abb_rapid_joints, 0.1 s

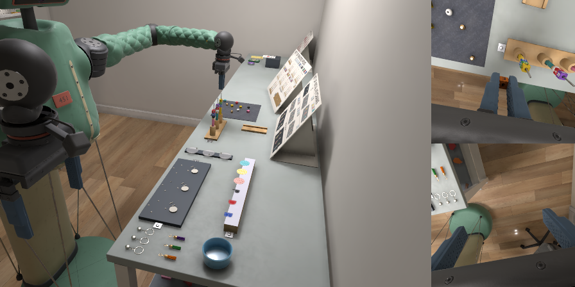R joints 18 109 -5 123 112 -91 30, 508 -538 1192, 0 0 -100, 0 -100 0, 110. L joints 73 90 -67 122 -87 95 30, 553 557 1043, 0 0 -100, -2 -100 0, 12. Torso joints 654. Base. Camera 834 -859 1526, -18 86 -48, 97 23 4
T_ROB_R: MoveAbsJ [18.2,108.6,-5.3,123.4,112.2,-91.3,29.8], vmax, fine, tool0;
T_ROB_R: g_MoveTo 110.0;
T_ROB_L: MoveAbsJ [73.1,90.3,-67.2,121.6,-87.1,94.8,30.0], vmax, fine, tool0;
T_ROB_L: g_MoveTo 12.4;
Set_torso [654.1];
Set_base [0.0,0.0,0.0];

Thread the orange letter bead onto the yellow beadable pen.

T_ROB_R: MoveAbsJ [18.4,108.6,-5.4,123.4,112.2,-91.3,29.8], vmax, fine, tool0;
T_ROB_L: MoveAbsJ [74.3,87.5,-65.2,122.6,-86.0,97.8,34.5], vmax, fine, tool0;
T_ROB_L: g_MoveTo 8.8;
